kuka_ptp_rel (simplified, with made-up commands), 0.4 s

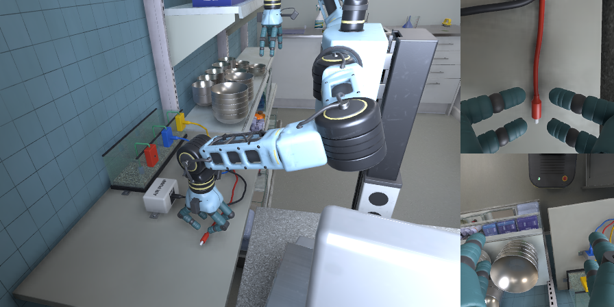R joints 154 45 -116 121 -42 90 156, 317 -140 1245, 0 0 -100, 0 100 0, 112, tips 19 -66 131, 19 66 131, -19 66 131, -19 -66 131. L joints 86 105 -105 114 85 -72 7, 317 481 935, 0 -3 -100, -100 3 0, 21, tips 19 18 109, 19 -19 109, -19 -18 109, -19 18 109. Torso joints 770. Base. Camera 51 945 1465, 33 -79 -51, -93 -36 -5

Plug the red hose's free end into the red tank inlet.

L: PTP_REL {A1 -0.03, A2 -0.15, A3 0.03, A4 0.09, A5 -0.04, A6 0.00, A7 0.25}
L: GRIP(20.1)
